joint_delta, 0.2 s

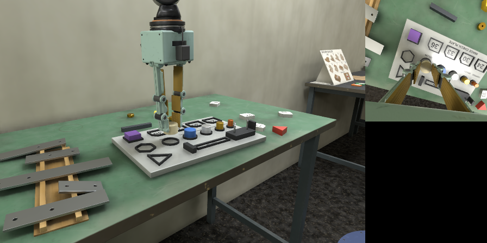R joints 33 48 81 -1 52 46, 790 -490 934, -1 0 -100, -98 -20 1, 40. Torso joints 107. Base. Camera 1178 78 1153, -58 -76 -31, -80 61 0

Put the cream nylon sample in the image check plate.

R501506507507481495488
